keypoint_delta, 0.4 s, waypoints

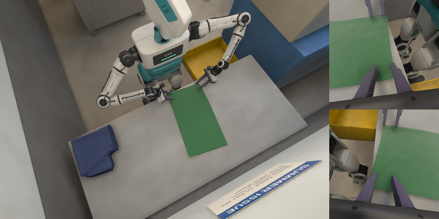R 18 1323 580, 58 79 23, 37 0 -93, 40. L 239 1324 669, -57 79 -23, -36 0 93, 40. Base. Camera 2154, -2 94 33, 100 2 0

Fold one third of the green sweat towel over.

R502508501499500499499500499 L498507500500501499500501499
